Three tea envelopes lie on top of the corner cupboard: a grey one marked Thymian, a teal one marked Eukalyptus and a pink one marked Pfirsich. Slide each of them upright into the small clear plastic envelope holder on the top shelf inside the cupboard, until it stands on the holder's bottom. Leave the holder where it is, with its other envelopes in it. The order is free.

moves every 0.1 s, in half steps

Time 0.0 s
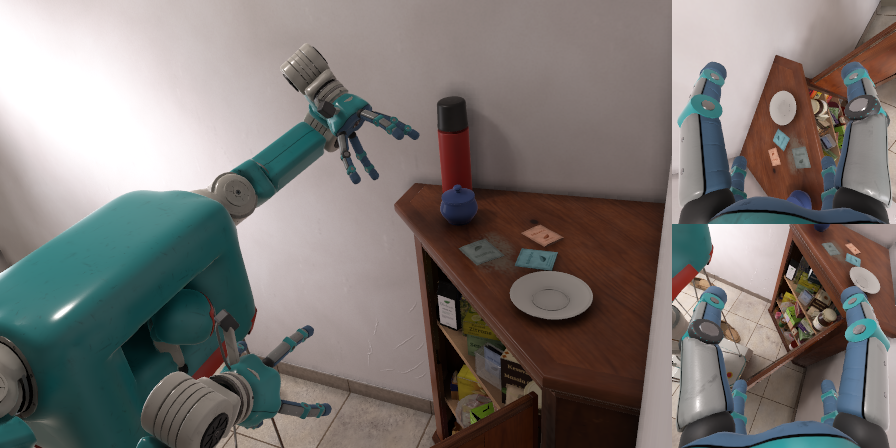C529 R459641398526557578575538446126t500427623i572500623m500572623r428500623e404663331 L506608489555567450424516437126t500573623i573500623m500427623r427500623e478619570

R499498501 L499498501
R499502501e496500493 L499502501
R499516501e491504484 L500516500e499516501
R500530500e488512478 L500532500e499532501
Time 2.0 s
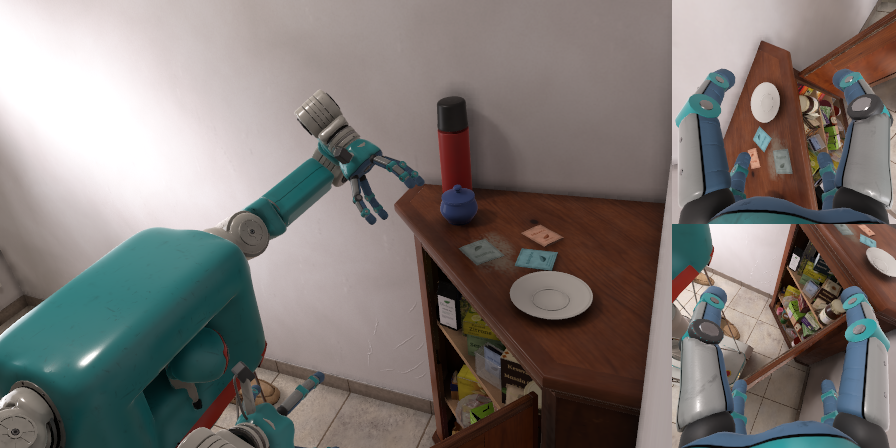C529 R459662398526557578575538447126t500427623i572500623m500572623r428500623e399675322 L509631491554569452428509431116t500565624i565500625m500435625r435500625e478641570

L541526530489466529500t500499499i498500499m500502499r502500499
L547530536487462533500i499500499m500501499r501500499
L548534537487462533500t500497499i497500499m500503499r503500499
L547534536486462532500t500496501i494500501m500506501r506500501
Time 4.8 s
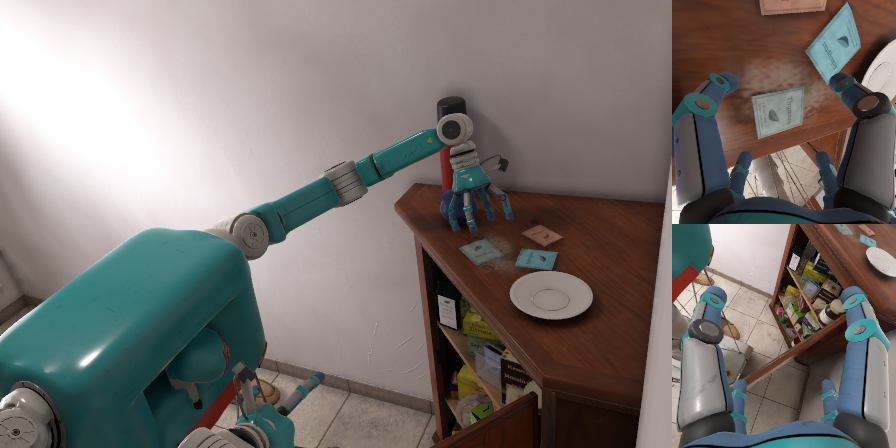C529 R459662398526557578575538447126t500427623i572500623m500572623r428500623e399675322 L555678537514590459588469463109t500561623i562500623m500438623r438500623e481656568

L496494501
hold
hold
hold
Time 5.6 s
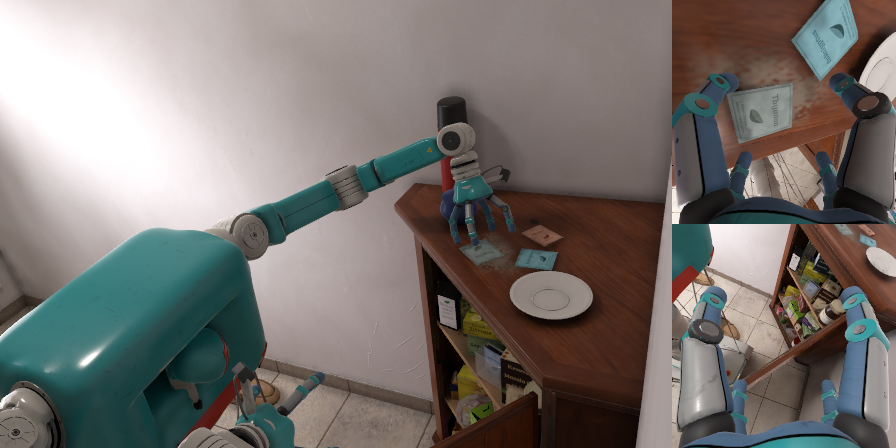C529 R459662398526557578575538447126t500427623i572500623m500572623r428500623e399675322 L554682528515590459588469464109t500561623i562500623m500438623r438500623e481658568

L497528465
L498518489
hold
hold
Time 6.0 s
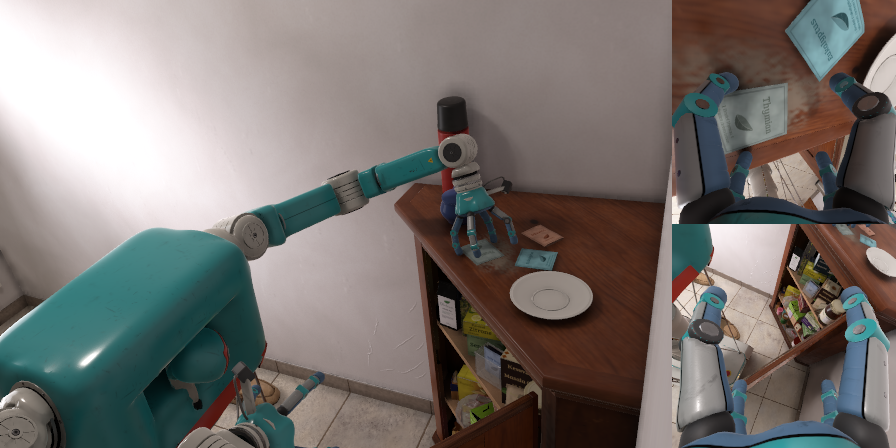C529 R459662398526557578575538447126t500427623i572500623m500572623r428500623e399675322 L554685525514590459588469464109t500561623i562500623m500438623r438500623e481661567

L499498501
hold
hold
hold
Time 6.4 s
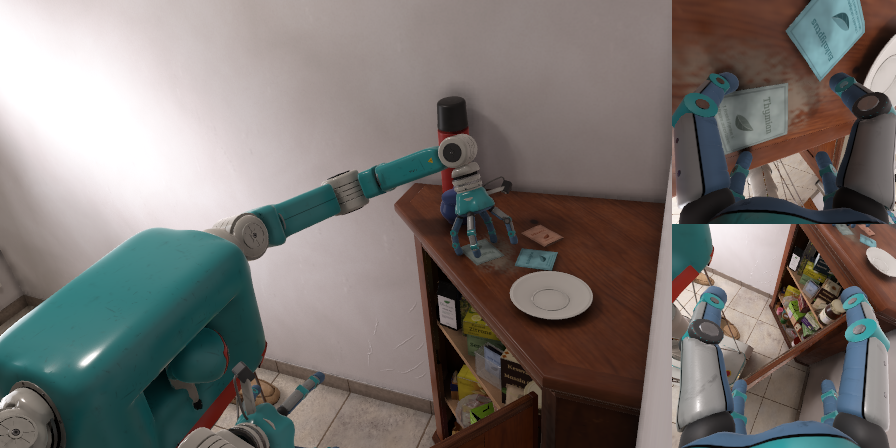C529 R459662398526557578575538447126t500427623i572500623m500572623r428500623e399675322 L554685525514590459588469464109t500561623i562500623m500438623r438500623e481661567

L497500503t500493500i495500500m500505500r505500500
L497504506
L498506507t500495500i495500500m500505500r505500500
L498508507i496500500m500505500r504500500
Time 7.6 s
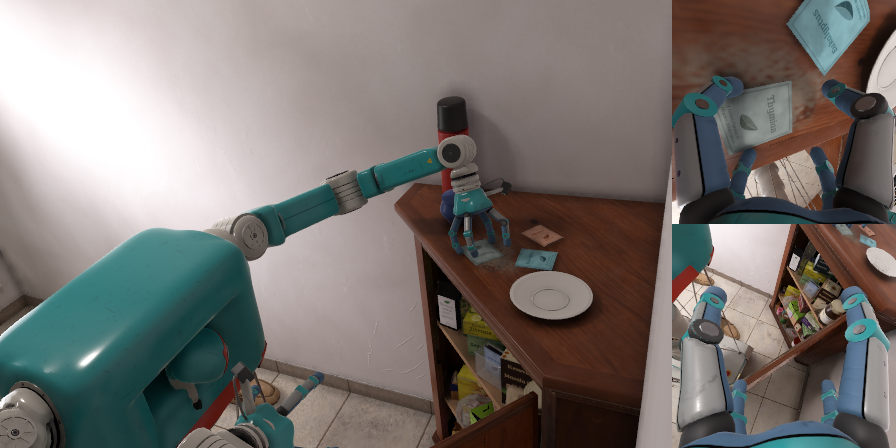C529 R459662398526557578575538447126t500427623i572500623m500572623r428500623e399675322 L552686526512590458585469457094t500554623i557500622m500446622r448500623e480662568

L482506489500534500500m500500501
L481506488499538501500i495500501r499500500
L481506488499538501500
L481506488499538501500i493500502m500498501
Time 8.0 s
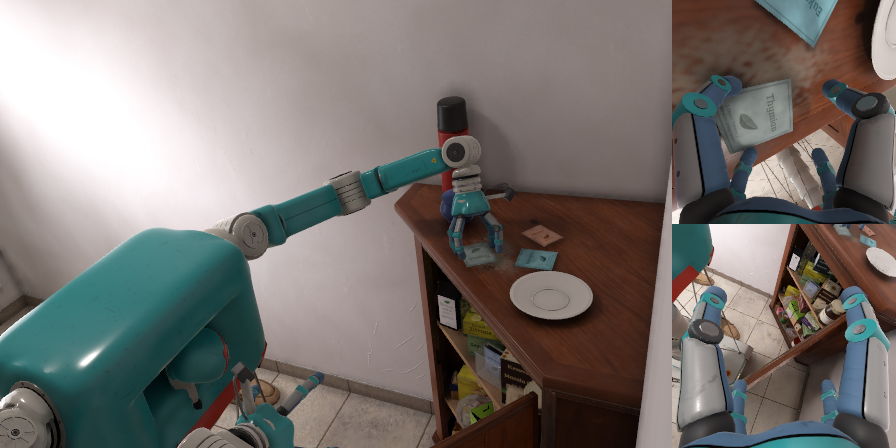C529 R459662398526557578575538447126t500427623i572500623m500572623r428500623e399675322 L548686523500590457570469436092t500554623i558500622m500448623r446500623e482661566

L479506489499538501500e509490495
L478506488499538501500i491500501m500496500e506486497
L479506489500538500500i491500501e506484497
L481506491500538500500i490500501e507482496
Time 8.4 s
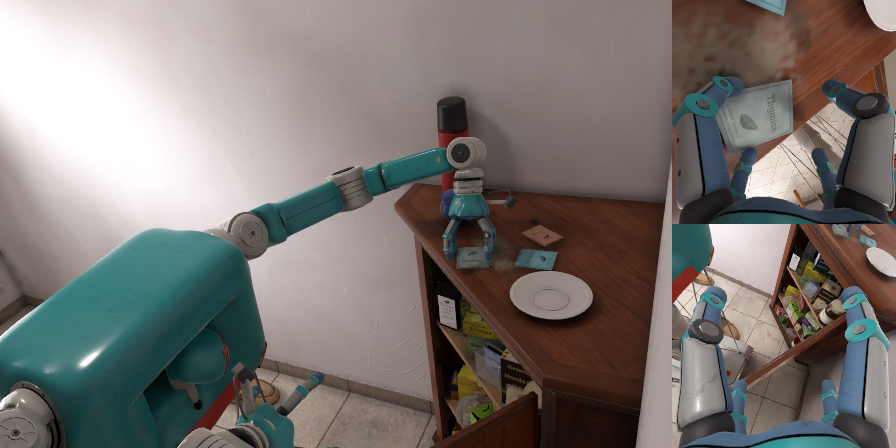C529 R459662398526557578575538447126t500427623i572500623m500572623r428500623e399675322 L544686521489591459550470419093t500554623i557500623m500447623r446500623e484658565

L481506491501538501500m500496500e506484495
L478508491503538500500i491500501e509482495
L479508492503538497500i491500501m500497501e506482497
L479508492503538497500e500482500
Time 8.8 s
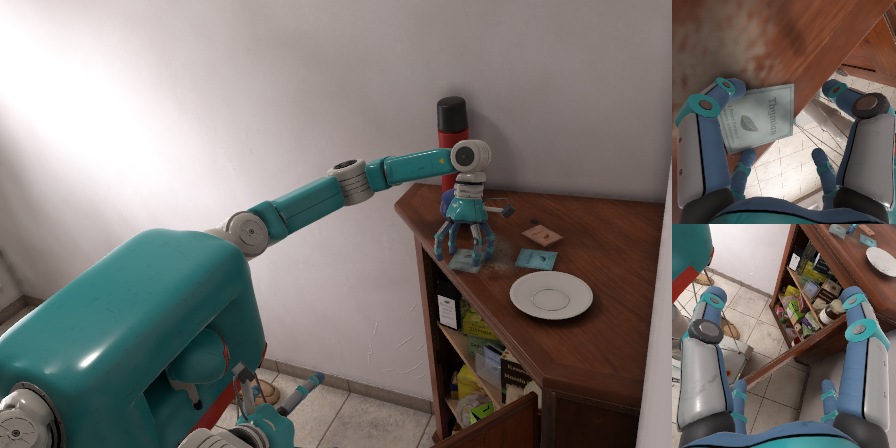C529 R459662398526557578575538447126t500427623i572500623m500572623r428500623e400675322 L540686519480592467526472407096t500554623i554500623m500445623r446500623e486654564

L479508492504536496500e500486500
L479510492506536497500m500499501e503488497
L480510494504536496500e500490500
L480510494506538495500i496500500m500501500e499488501
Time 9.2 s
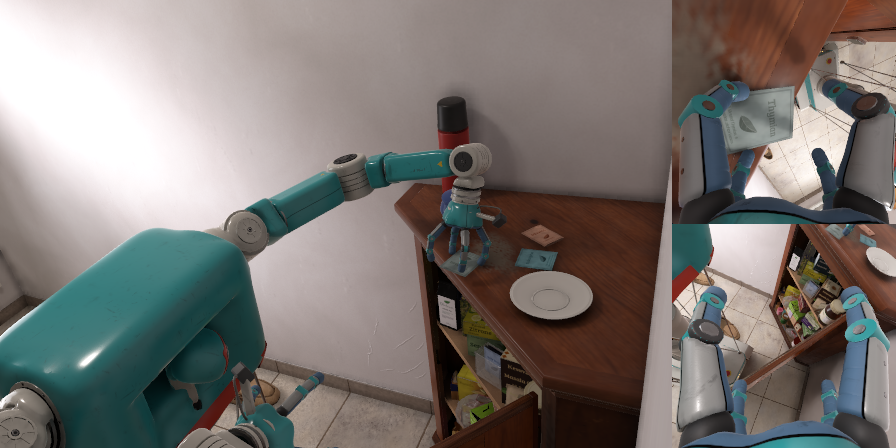C529 R459662398526557578575538447126t500427623i572500623m500572623r428500623e399675322 L536687518476594477499477403098t500554623i551500624m500443623r446500623e486650563

L480510494506536495500i497500500m500502500
L482510495505536493500i498500500m500503500
L482510495505538493500i499500500m500505501
L482510495503538492500i500500501m500506501
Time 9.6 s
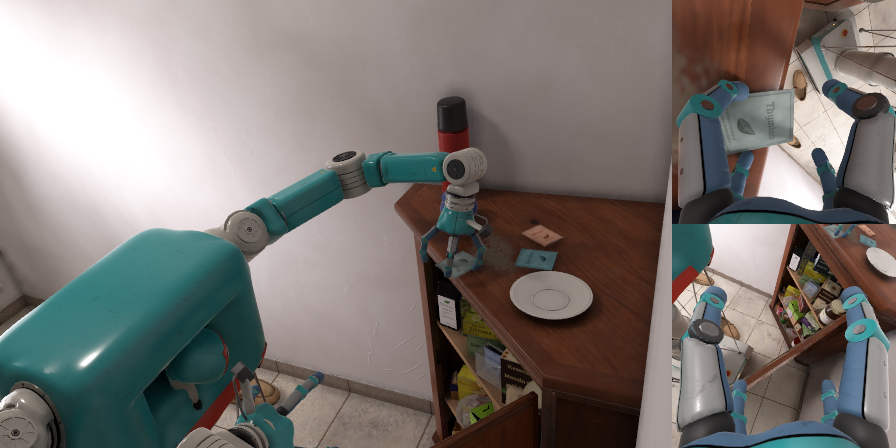C529 R459662398526557578575538447126t500427623i572500623m500572623r428500623e400675322 L533688518477597489472483405100t500554623i551500623m500441622r446500623e486648563

L485508495502536493500m500508501
L487508495502530493500i500500501m500509501
L492508497502524496500i499500500m500510501
L493506498
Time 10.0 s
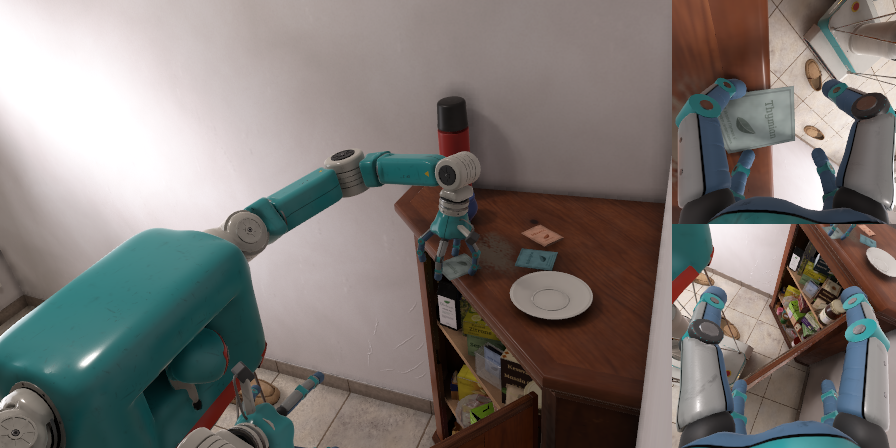C529 R459662398526557578575538447126t500427623i572500623m500572623r428500623e400675322 L531688517481598495454487412097t500554623i554500623m500444623r446500623e485647564

L496504498499506501500i498500500m500509501
hold
Lm500509501
Lm500510501
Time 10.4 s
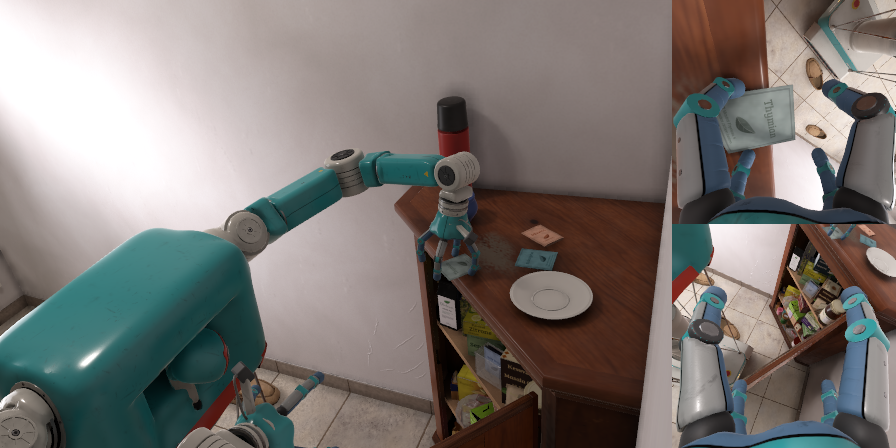C529 R459662398526557578575538447126t500427623i572500623m500572623r428500623e400675322 L531688517481598495453487413097t500554623i555500623m500444623r446500623e485647564

L499502499499500501500t500503500i501500500m500506502r496500500
L496492498499496499500
L496480498499492496500
L497476500501482486500m500504501
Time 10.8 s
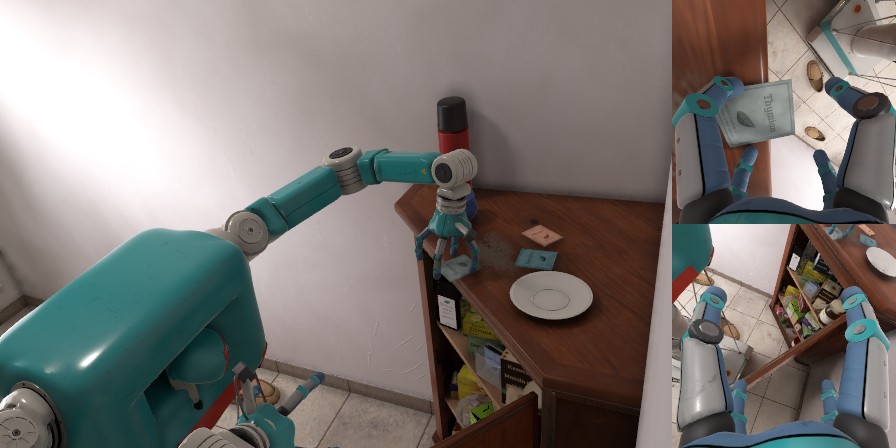C529 R459662398526557578575538447126t500427623i572500623m500572623r428500623e400675322 L531686517484599494457488411095t500557623i556500623m500448624r443500623e484646565

L496482501502472476500i501500500m500497499
L496490501502468473500m500494499
L496494501502468473500
L497494500502468473500
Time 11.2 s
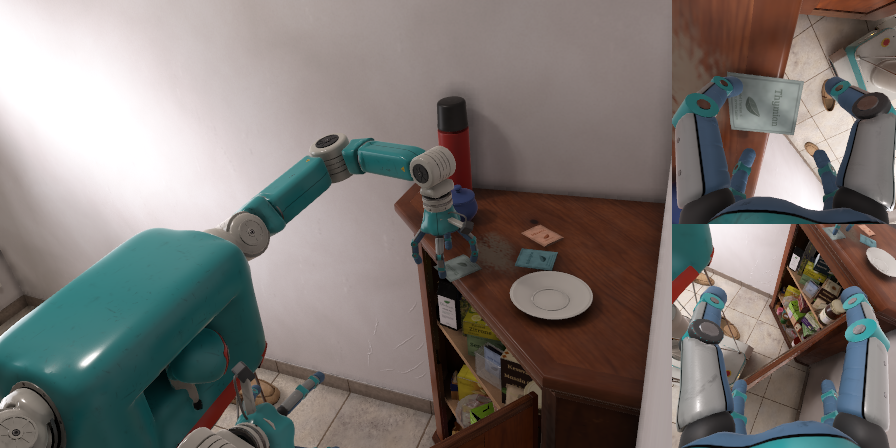C529 R459662398526557578575538447126t500427623i572500623m500572623r428500623e400675322 L531685517506600496477497403100t500557623i557500623m500444624r443500623e478639570

L497494500502468473500
L496496501501466472500
L496496501501466472500
L494498500502468473500
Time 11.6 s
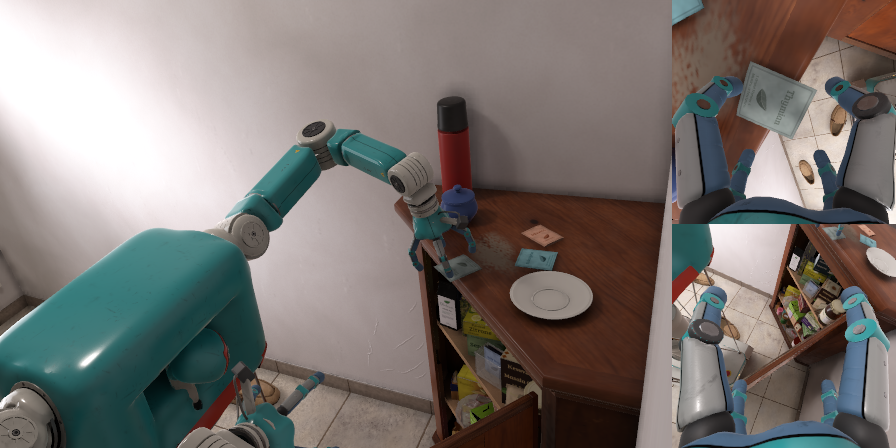C529 R459662398526557578575538447126t500427623i572500623m500572623r428500623e400675322 L530684517526596501502501400100t500557623i557500623m500443624r443500623e471631573

L496500498502468473500
L493504498502466473500
L490508498502468473500
L486516497502478482500
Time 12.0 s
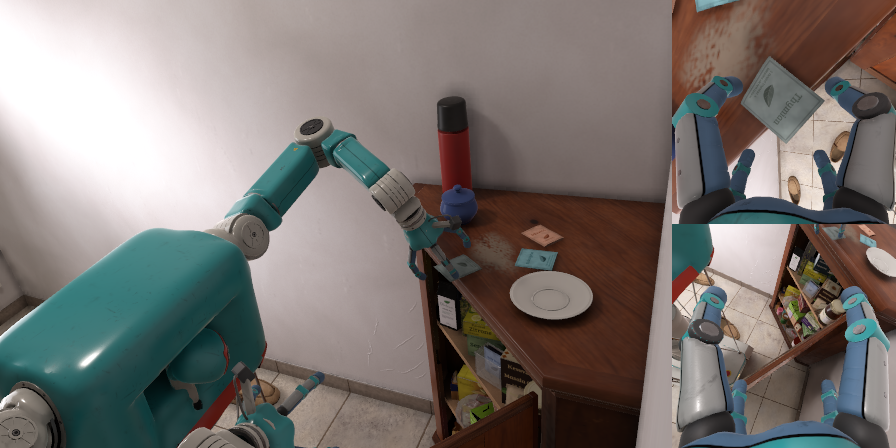C529 R459662398526557578575538447126t500427623i572500623m500572623r428500623e400675322 L529686517543589511524500403100t500557623i557500623m500443624r443500623e470630573

L482522495502488490500
L486516497
hold
hold
L499498501
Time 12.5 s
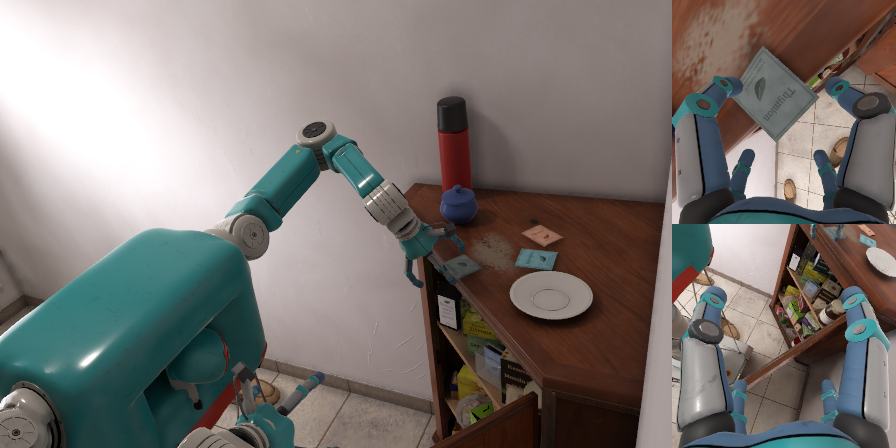C529 R459662398526557578575538447126t500427623i572500623m500572623r428500623e400675322 L527689516545588513527500404100t500557623i557500623m500443624r443500623e471632573

L499500501500498500500t500495500i495500500m500503499r505500500
L500504497500492500500t500494500r506500500
L502508493500486500500i495500500m500504500r506500500
L506510492499484501500i495500500m500505500r506500500
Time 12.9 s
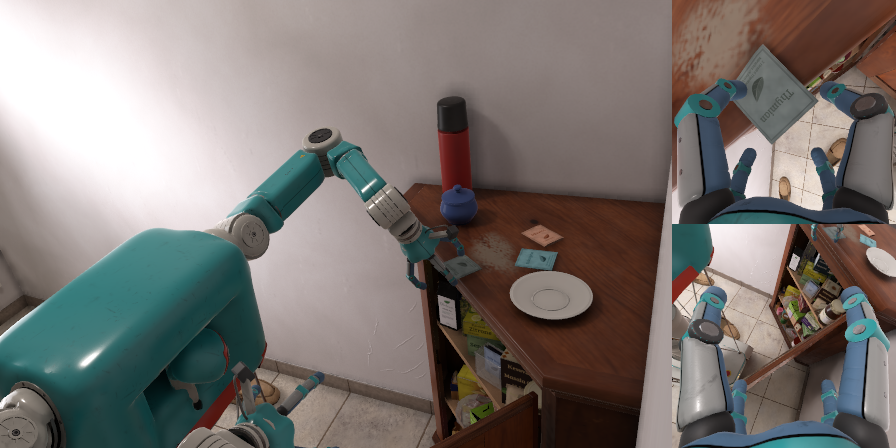C529 R459662398526557578575538447126t500427623i572500623m500572623r428500623e400675322 L528690515544588516534500406091t500551623i552500623m500447623r448500623e474636573

L505510493500484500500i495500500m500506500
L502506496500490500500t500499500m500504500
Lt500497500
Lt500498500i495500500m500505500r506500500
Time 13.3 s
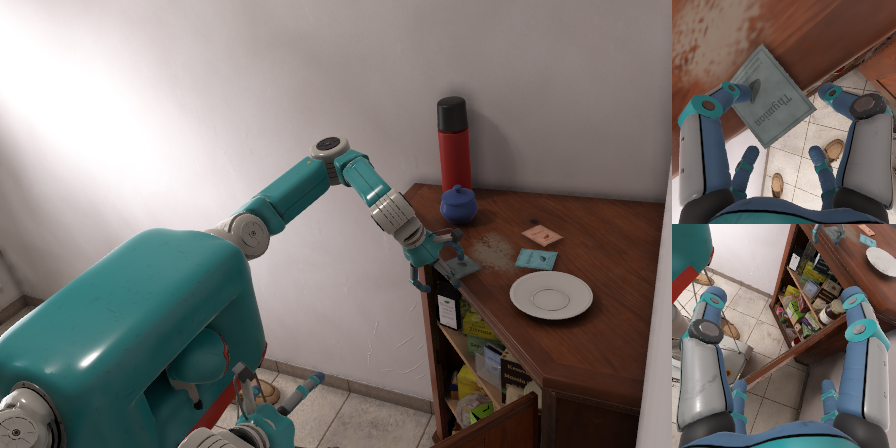C529 R459662398526557578575538447126t500427623i572500623m500572623r428500623e400675322 L528692515543589519540500408084t500549623i548500623m500451623r452500623e477641571

Lt500491500i485500499m500516499r515500499
Lt500495500i497500500m500504500r503500500
Lt500490500i495500500m500505500r505500500
Lt500495500i497500500m500503500r503500500
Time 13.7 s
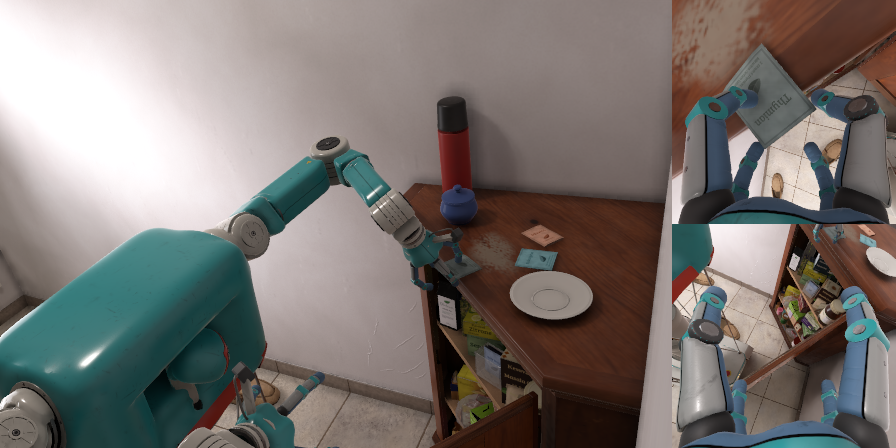C529 R459662398526557578575538447126t500427623i572500623m500572623r428500623e400675322 L528692515543589519539500408067t500541623i540500623m500460623r460500623e477641571

Lt500495500i496500500r504500500
Lt500498500i497500500m500504500r503500500
Lt500496499i496500499m500506499r504500499
Lt500495499i495500499m500508499r505500499
hold
Li497500500
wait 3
Li503500500
hold
hold
Li503500500
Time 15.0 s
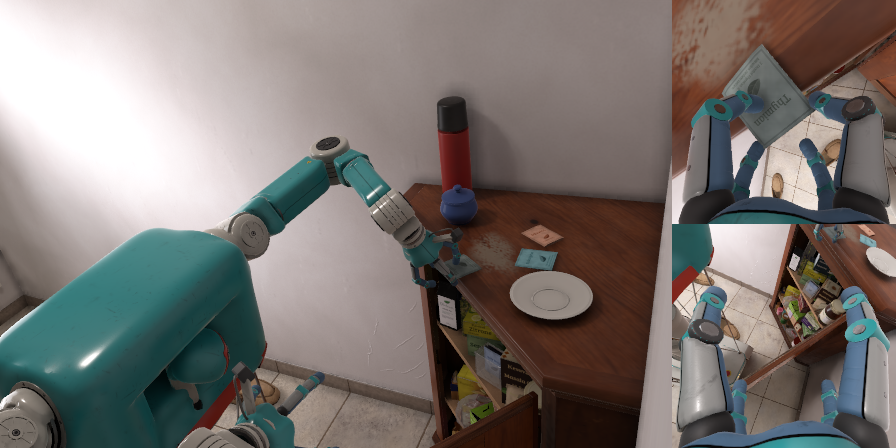C529 R459662398526557578575538447126t500427623i572500623m500572623r428500623e400675322 L528692515543589519539500408065t500540623i537500622m500461623r467500622e477641571

Li503500500
Li503500500
Li503500500
Li503500500
Li503500500
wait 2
L497484500i519500499
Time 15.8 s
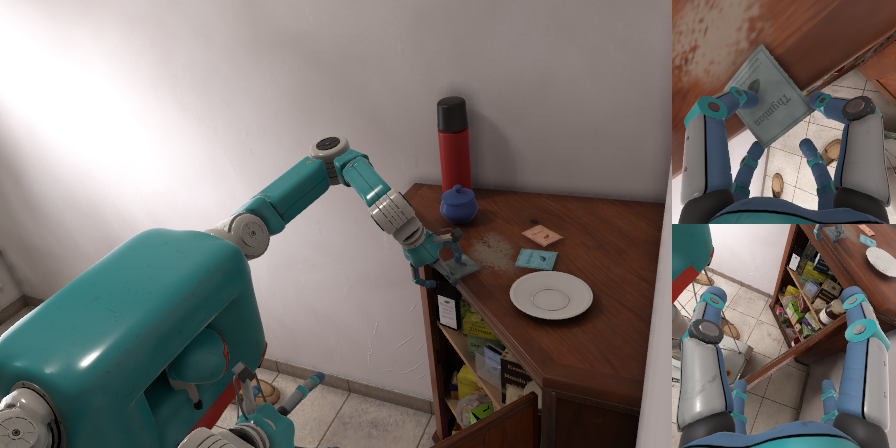C529 R459662398526557578575538447126t500427623i572500623m500572623r428500623e400675322 L528692515543589519539500408065t500540623i541500622m500461623r467500622e477641571

L494468497501502499500
L479458486508516503500i519500498
L460460477517532509500i515500498
L450472470521542514500i512500498
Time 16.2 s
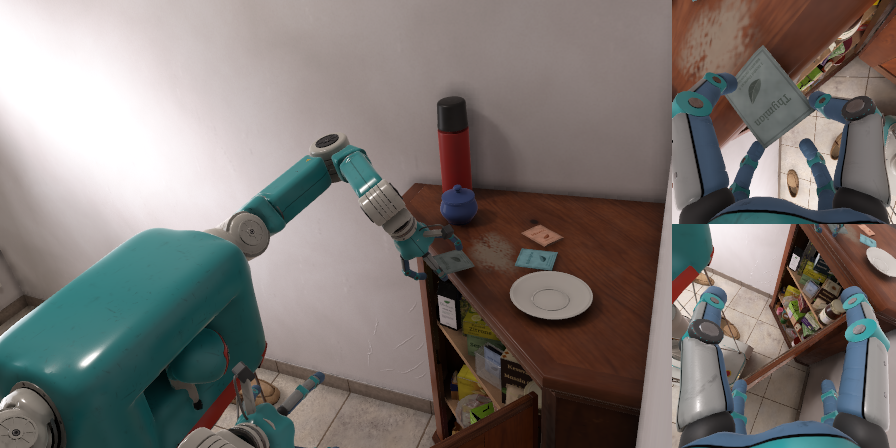C529 R459662398526557578575538447126t500427623i572500623m500572623r428500623e400675322 L523684511542589519524509403065t500540623i564500621m500461623r467500622e478639570

L447486470523546516500i509500499
L450502473523548519500
L456512476523546519500
L463520480523546519500e522510480
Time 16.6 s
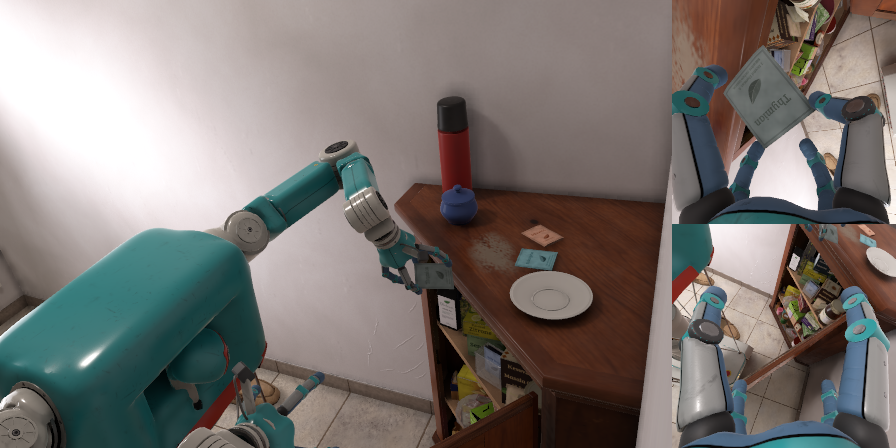C529 R459662398526557578575538447126t500427623i572500623m500572623r428500623e400675322 L513685505537591521488527404065t500540623i571500620m500461623r467500622e483643566

L472528485525544521500e522510480
L482536489526544519500e522514477
L492544494528546518500e521514475
L503548497529544517500e521518478
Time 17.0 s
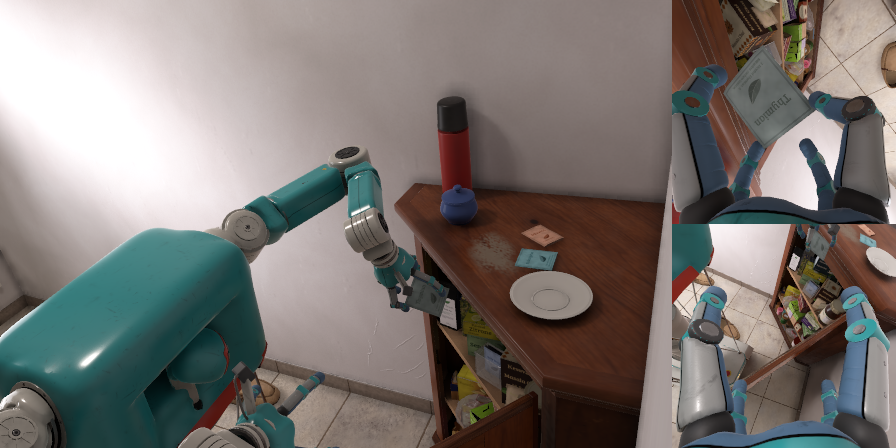C529 R459662398526557578575538447126t500427623i572500623m500572623r428500623e399675322 L510694503532591527453540421065t500540623i571500620m500461623r467500622e487645562

L508556500531544515500e521524475
L515560505532542514500e519522480
L519562509532542514500e516522479
L519562509532544514500
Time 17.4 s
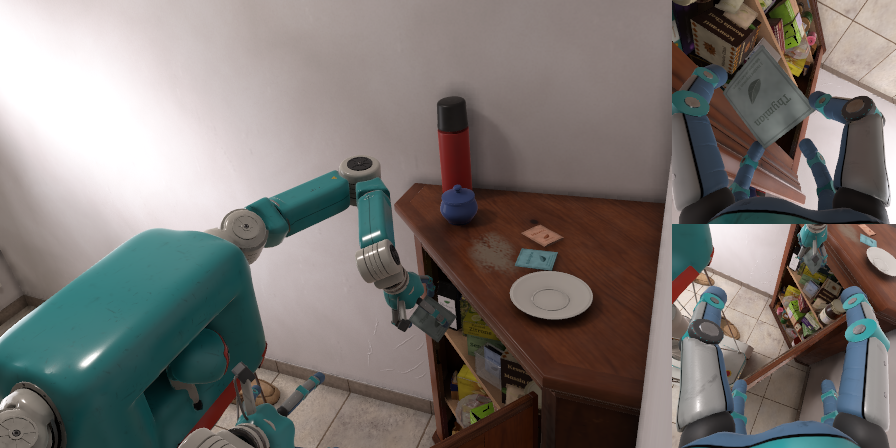C529 R459662398526557578575538447126t500427623i572500623m500572623r428500623e400676322 L513707505532587538427548451065t500540623i571500620m500461623r468500622e491650557

L522562509533544513500
L522562509533544513500
L525558509532542511500
L527556508532542511500
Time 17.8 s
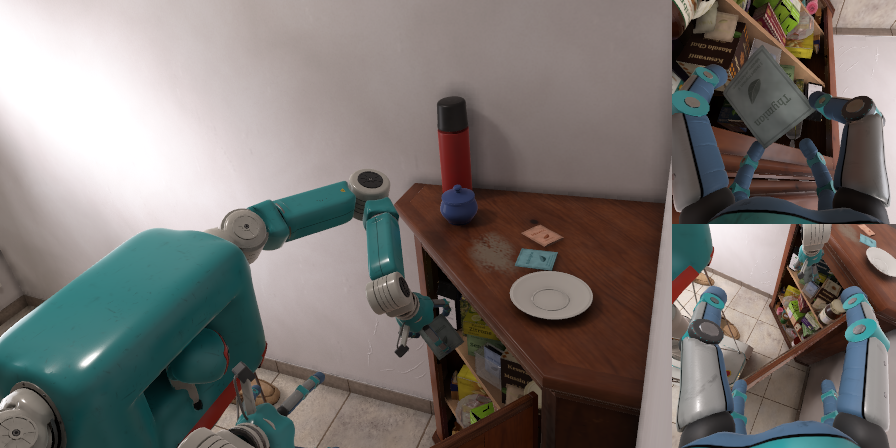C529 R459662398526557578575538447126t500427623i572500623m500572623r428500623e400675322 L519721507538579547413548489065t500540623i571500620m500461623r468500622e494657552

L527556508533544513500
L528554510533544513500
L529552511533542513500
L531552510535542511500
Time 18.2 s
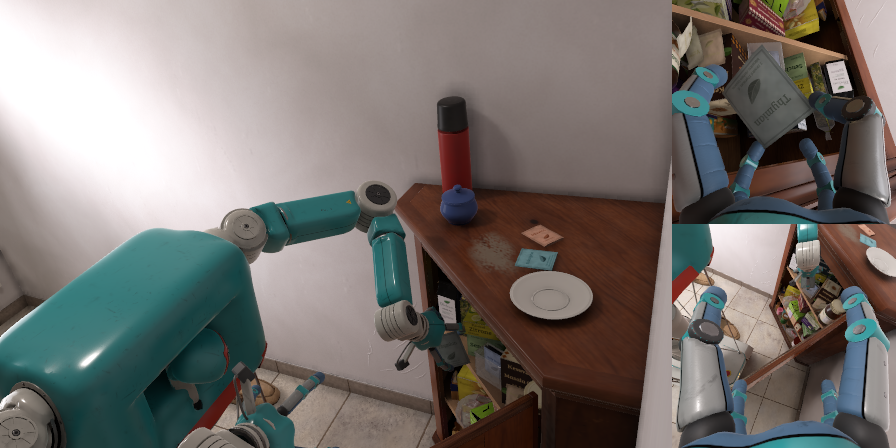C529 R459662398526557578575538447126t500427623i572500623m500572623r428500623e400675322 L525733509547571552412537529065t500540623i571500620m500461623r468500622e496663547

L531550510535542511500
L532548511533542513500
L535544514532540511500
L538540514534542510500
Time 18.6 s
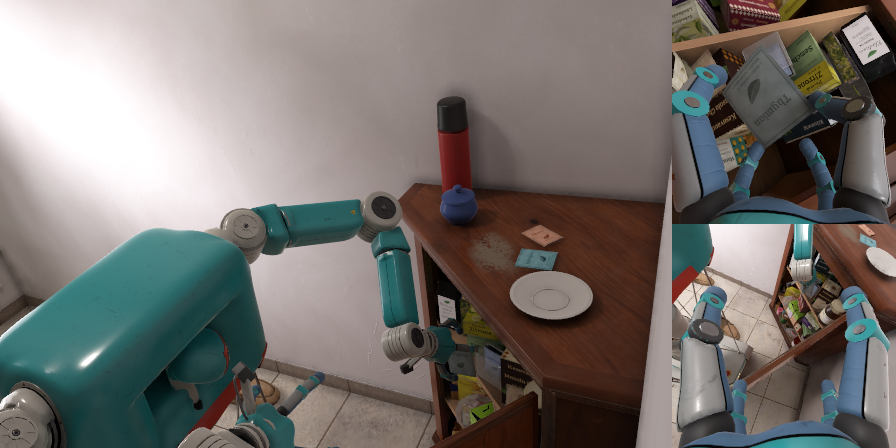C529 R459662398526557578575538447126t500427623i572500623m500572623r428500623e400675322 L533743512558562553424518562065t500540623i571500620m500461623r468500622e497667542

L540536514534540510500
L535526511528534510500
L528518510521526508500
L513508505511514503500
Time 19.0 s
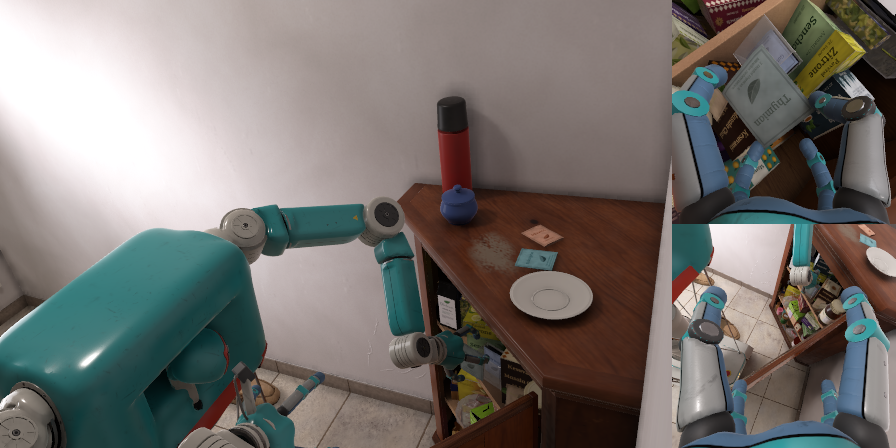C529 R459662398526557578575538447126t500427623i572500623m500572623r428500623e400675322 L540749514566556550439501580065t500540623i571500620m500461623r468500622e498668540

L504500502
hold
L499496501
L500496506501500499500
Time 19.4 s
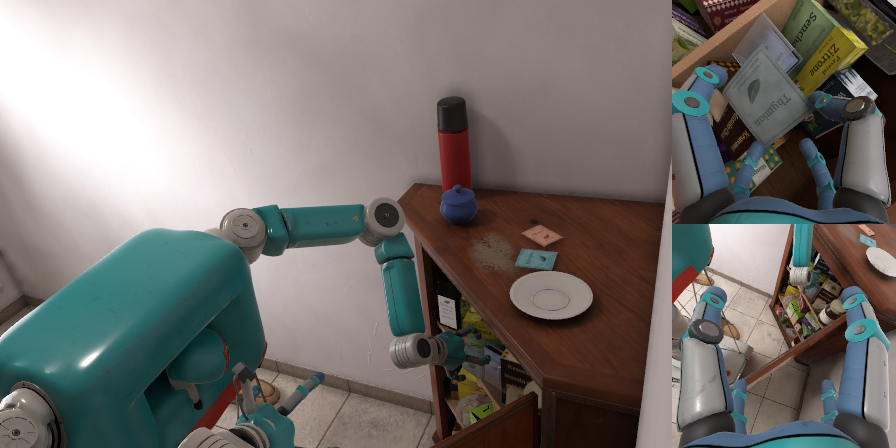C529 R459662398526557578575538447126t500427623i572500623m500572623r428500623e400675322 L540749514567556550440500580065t500540623i571500620m500461623r468500622e498669539

L512494525506500492500
L524494543510500488500
L529494546509500489500
L527496541505500493500
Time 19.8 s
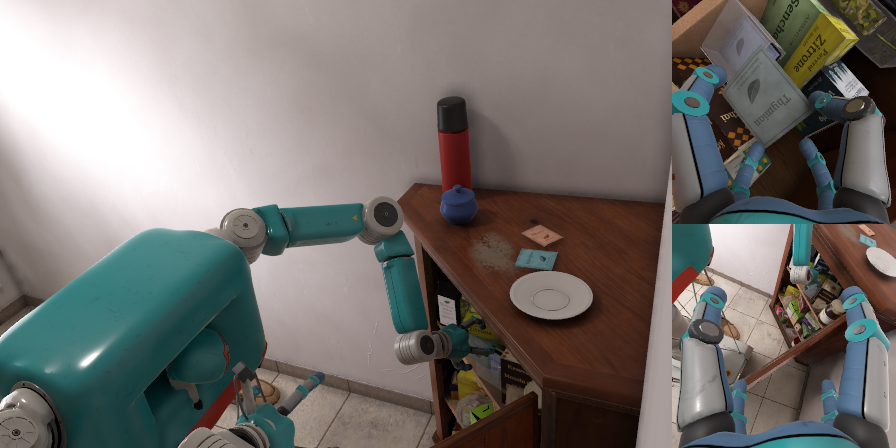C529 R459662398526557578575538447126t500427623i572500623m500572623r428500623e400675322 L546748522570548553440500580065t500540623i571500620m500461623r468500622e498668541

L516496523
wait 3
L500498500
hold
L503498503
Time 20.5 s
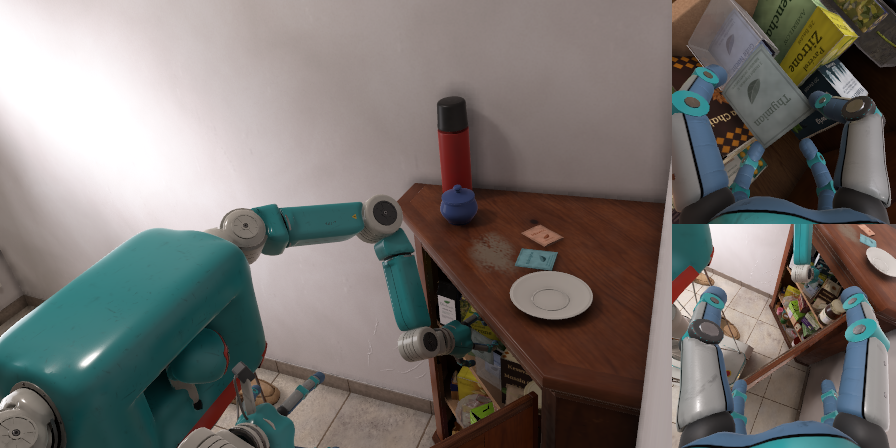C529 R459662398526557578575538447126t500427623i572500623m500572623r428500623e400675322 L547748524571547553440500580065t500540623i571500620m500461623r468500622e497668542

L505498506
L511498509
L512498510
L515498511499502499500
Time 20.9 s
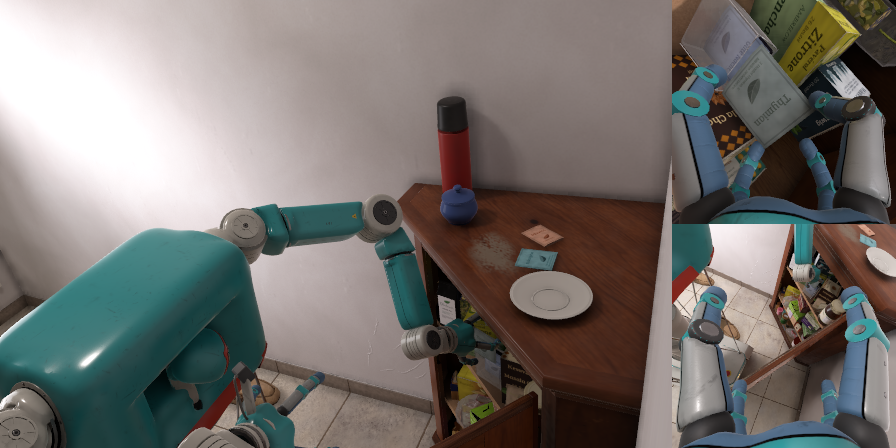C529 R459662398526557578575538447126t500427623i572500623m500572623r428500623e400675322 L549748525571547553440500580065t500540623i571500620m500461623r468500622e497668542

L515498511
L512502510
L511504509
L505508506
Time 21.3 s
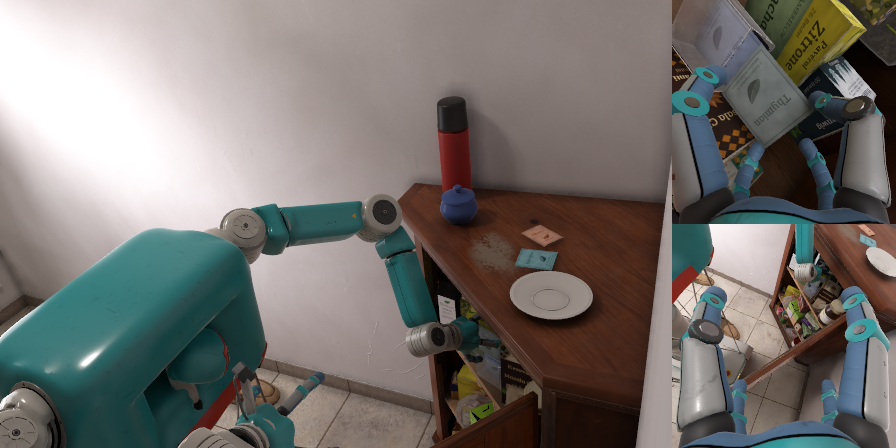C529 R459662398526557578575538447126t500427623i572500623m500572623r428500623e400675322 L553749527571547552441501581065t500540623i571500620m500461623r468500622e497668543

L501510501
L499510499
L497508500
L499504501
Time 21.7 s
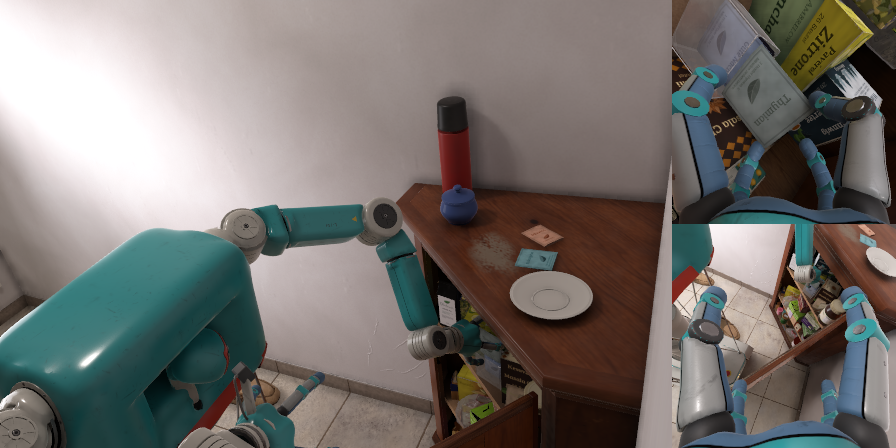C529 R459662398526557578575538447126t500427623i572500623m500572623r428500623e400675322 L553752527571547552441501581065t500540623i571500620m500461623r468500622e497670542

hold
hold
hold
L499506501
L499512501
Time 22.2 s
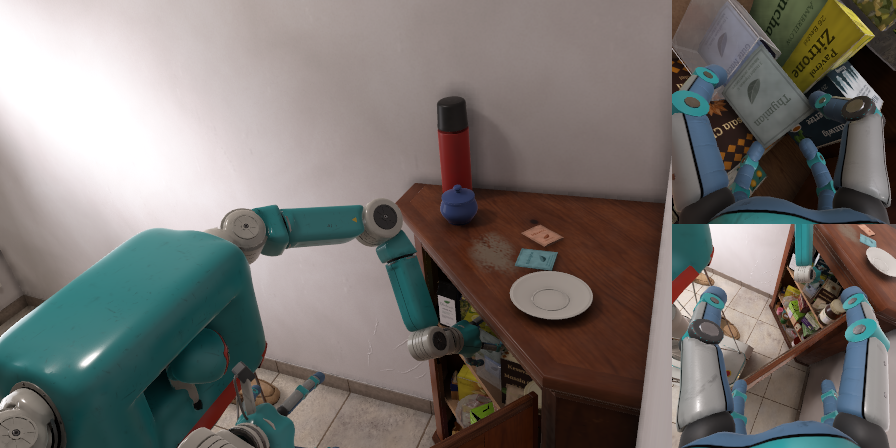C529 R459662398526557578575538447126t500427623i572500623m500572623r428500623e400675322 L553753527571547552441501581065t500540623i571500620m500461623r468500622e497670541

L499522501
L501526501
L503530503e502520479
L503530503e502520476
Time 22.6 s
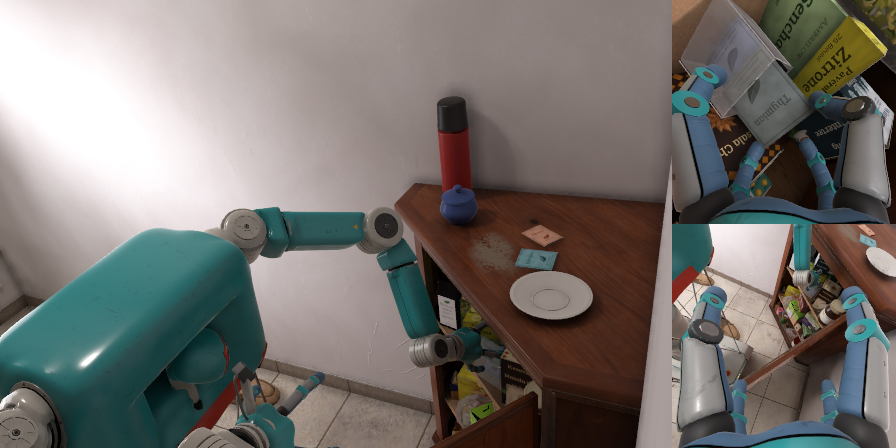C529 R459662398526557578575538447126t500427623i572500623m500572623r428500623e400675322 L553759528571547552441501581065t500540623i571500620m500461623r468500622e497674538

L503530503e499522479
L500530503
L500524503
L500516503
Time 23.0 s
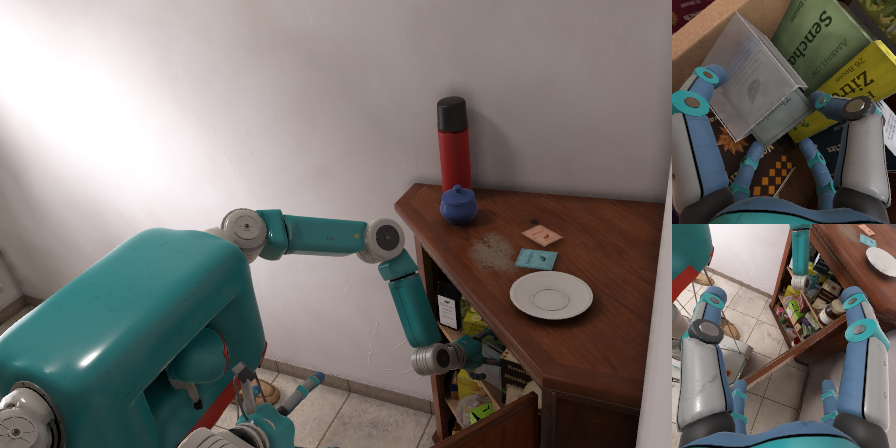C529 R459662398526557578575538447126t500427623i572500623m500572623r428500623e399675322 L554765528571547552441501581065t500540623i571500620m500461623r468500622e497679535

L500508500
hold
hold
hold
L499496501t500509500i507500499m500498500
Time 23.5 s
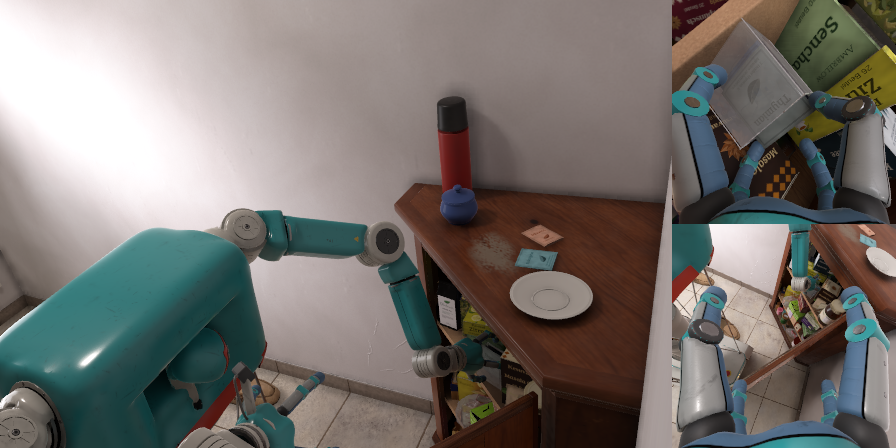C529 R459662398526557578575538447126t500427623i572500623m500572623r428500623e399675322 L554767528571547552441501581065t500540623i571500620m500461623r468500622e496680534

Lt500513499
Lt500515498i507500498m500497500
Lt500503500i507500498m500499500
Lt500495501i507500497
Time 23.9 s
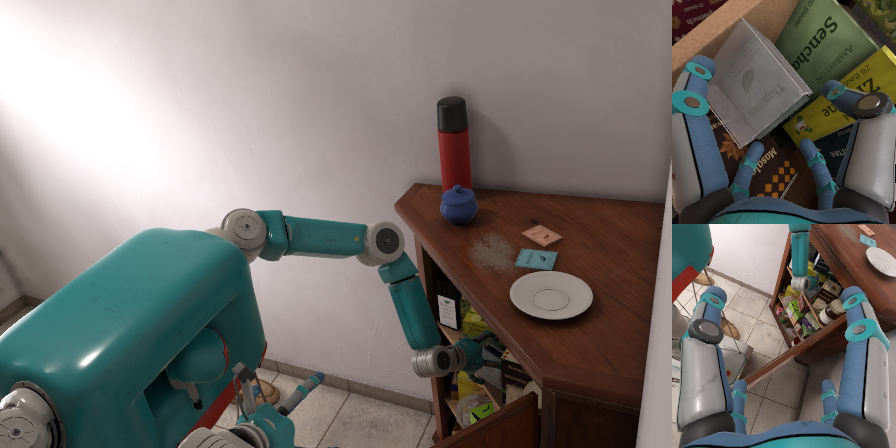C529 R459662398526557578575538447126t500427623i572500623m500572623r428500623e399675322 L554767528571547552441501581079t500552622i581500618m500459623r468500622e496680534

Lt500492501i506500497m500501500
Li506500497
Lt500497500
hold
hold
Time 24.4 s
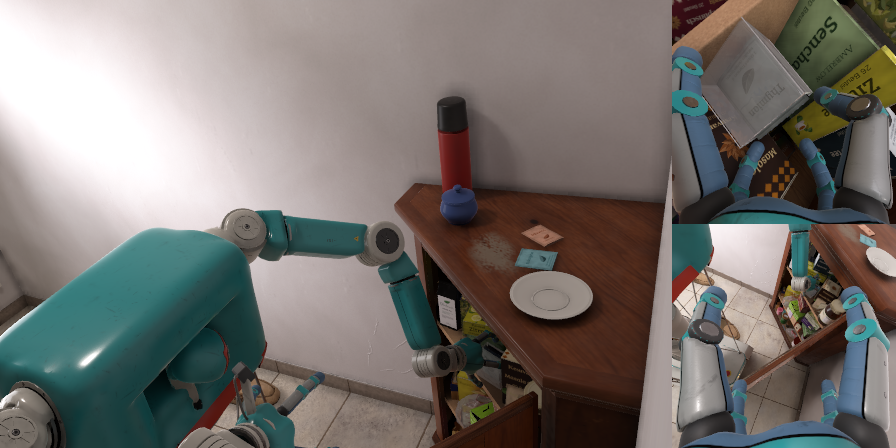C529 R459662398526557578575538447126t500427623i572500623m500572623r428500623e399675322 L554767528571547552441501581072t500545623i588500614m500460623r468500622e496680534

L479474484e513476493
L456454467e525452485
L437448455e523454481
L431460452503498500500
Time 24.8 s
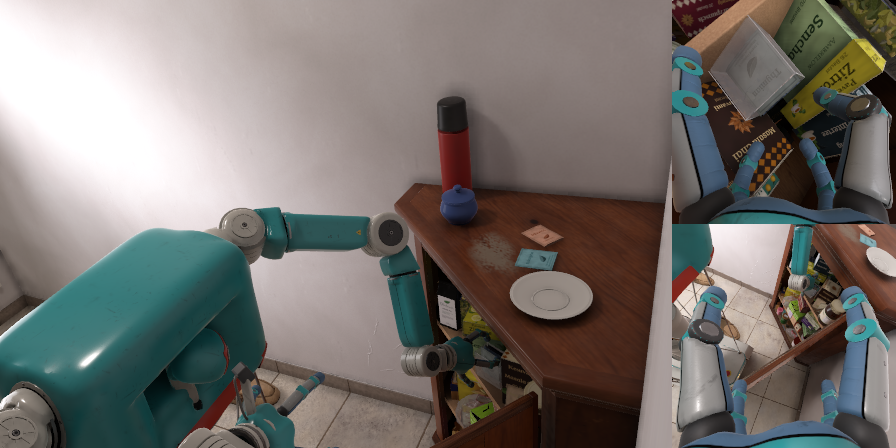C529 R459662398526557578575538447126t500427623i572500623m500572623r428500623e399675322 L546760522571547552441501581071t500545623i588500614m500460623r468500622e500672532

L455476468
L482490487
hold
hold
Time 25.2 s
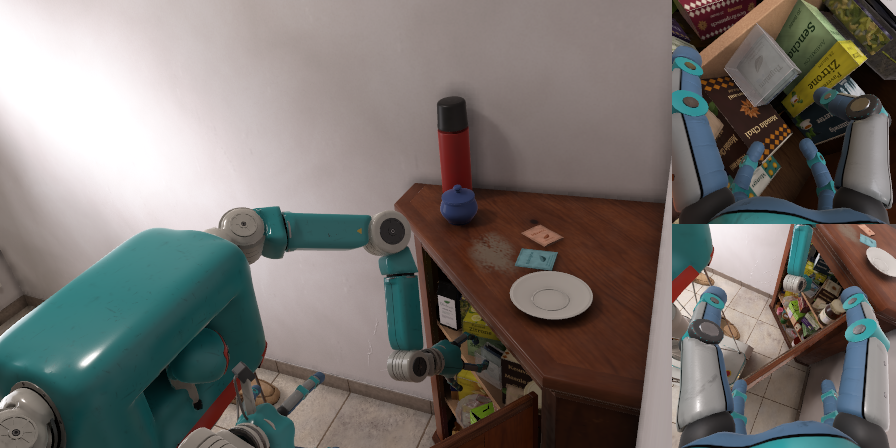C529 R459662398526557578575538447126t500427623i572500623m500572623r428500623e399675322 L540757518571547553440500580071t500545623i588500614m500460623r468500622e501671531

hold
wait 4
L482476487490496504500t500511500i467500509m500484500r477500501
L464450473479488506500t500517500i474500509m500478500r470500501
L448420461471482507500t500515500
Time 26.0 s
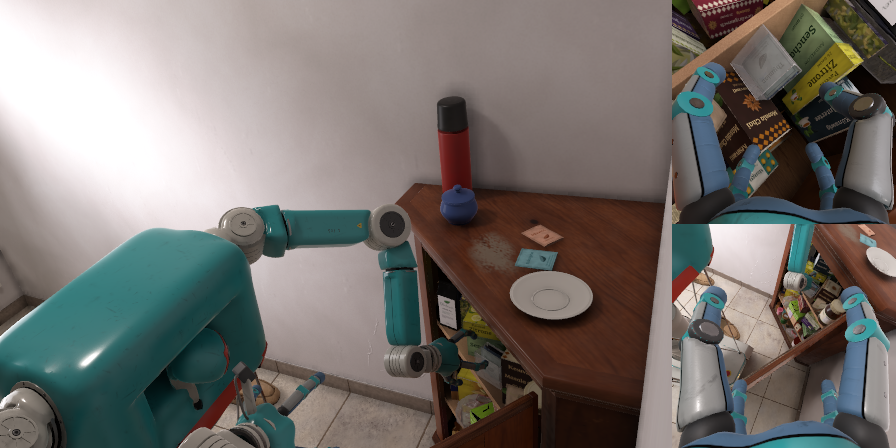C529 R459662398526557578575538447126t500427623i572500623m500572623r428500623e399675322 L536752515568552552437504578093t500554623i567500622m500448624r451500624e501667533

L437404455466480510500
L438388454461482508500
L445380458460482507500
L456374464461484508500
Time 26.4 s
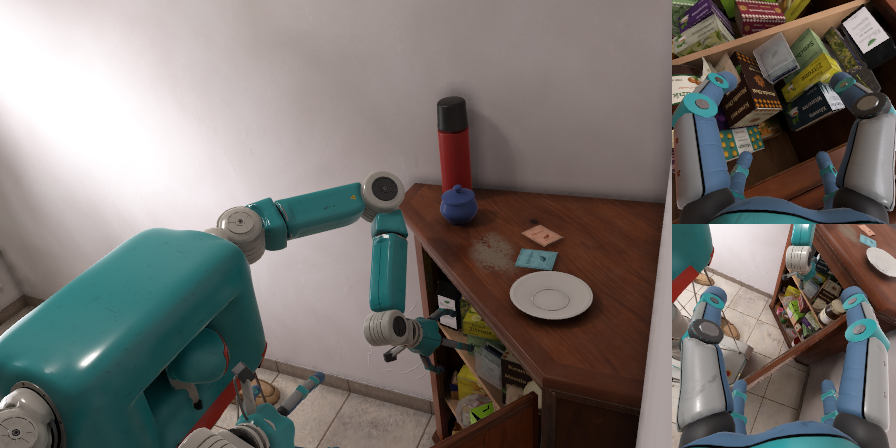C529 R459662398526557578575538447126t500427623i572500623m500572623r428500623e399675322 L524730505557569544427519565110t500562623i563500623m500438623r438500623e500652541

L469370469463488507500
L483368475462490506500
L495366483462488506500
L523372495460482507500
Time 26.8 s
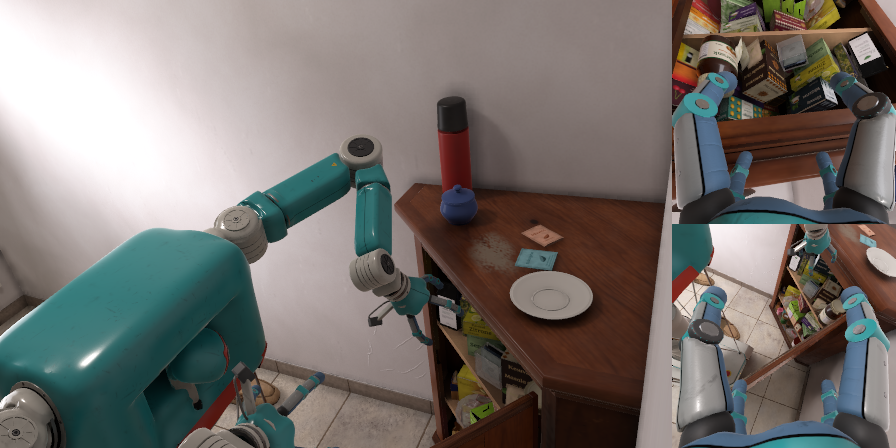C529 R459662398526557578575538447126t500427623i572500623m500572623r428500623e399675322 L520703499550582527420532551110t500562623i563500623m500438623r438500623e492634553

L553380508457476507500
L583406522456472508500
L605428534454470510500
L617450544454472510500
